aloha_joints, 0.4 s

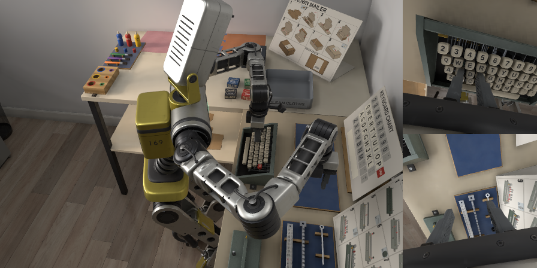R joints 117 63 -101 111 -74 97 -26, 392 -276 181, 0 0 -100, 96 -27 0, 60. L joints 83 30 -86 128 85 -94 -98, 300 66 61, 0 0 -100, -27 -96 0, 23. Torso joints 377. Base. Camera 73 -932 1051, 1 73 -69, 99 -7 -7
[1.452, 0.525, -1.508, 2.228, 1.488, -1.635, -1.716, 0.21, 2.035, 1.091, -1.770, 1.945, -1.295, 1.696, -0.446, 0.54, 0.377, 0.000, 0.000, 0.000]

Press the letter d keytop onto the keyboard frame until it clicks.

[1.461, 0.523, -1.499, 2.228, 1.504, -1.643, -1.713, 0.26, 2.036, 1.091, -1.769, 1.945, -1.294, 1.697, -0.445, 0.54, 0.377, 0.000, 0.000, 0.000]
